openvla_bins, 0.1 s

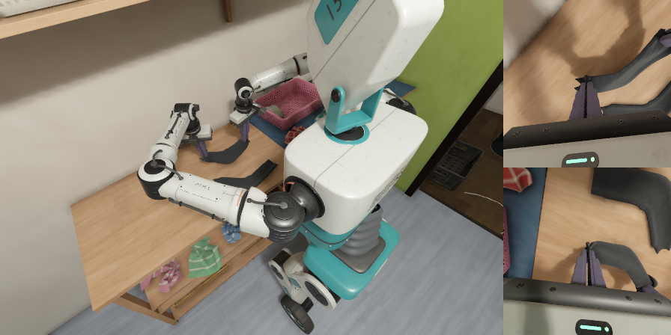R -32 -138 1039, -1 59 80, -64 61 -46, 4. L -209 -63 993, 8 49 87, 100 -8 -4, 3. Base. Camera 773, -9 -66 -75

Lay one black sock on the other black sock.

136 134 118 128 128 128 12 136 133 119 126 129 130 1 128 128 128
